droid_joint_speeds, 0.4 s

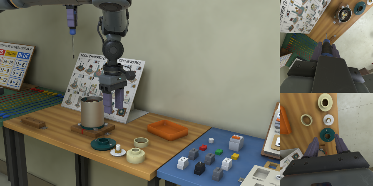R joints 96 50 -116 115 -69 -6 42, 414 -254 164, 1 0 -100, -93 -37 -1, 51. L joints 136 26 -115 112 -71 37 134, 425 115 433, 0 0 -100, -63 -77 0, 30. Torso joints 498. Base. Camera -109 -1184 514, 54 80 -27, 83 -56 1

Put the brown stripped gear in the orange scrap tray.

[0.02, -0.57, 0.18, -0.09, -0.11, 0.14, 0.51, 0.35, 0.01, 0.00, 0.00, 0.00, 0.00, 0.01, 0.00, 0.99, -0.004, 0.000, 0.000, 0.000]
